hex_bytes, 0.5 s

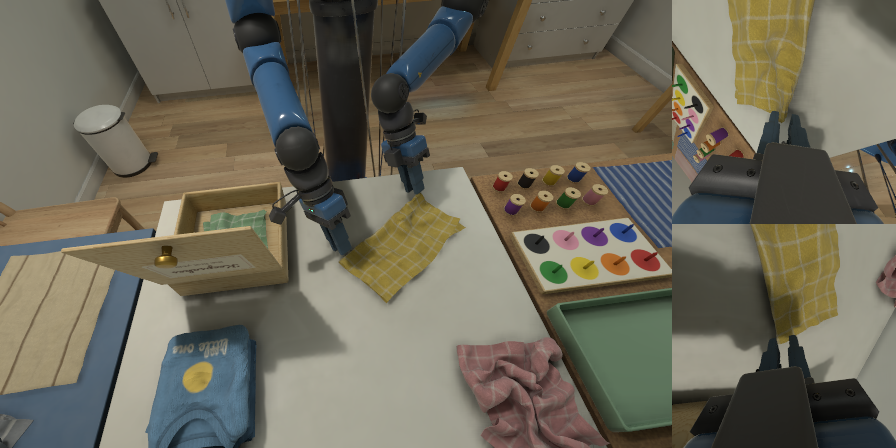R -12 560 347, 31 88 -35, 59 -47 -66, 16. L 167 561 508, 32 88 -35, -59 47 66, 16. Base. Camera 609, -3 81 58, 100 4 0

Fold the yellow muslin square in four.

83B8AA67589C7CEA1BC487DD6856C776A831A1EC61800800800
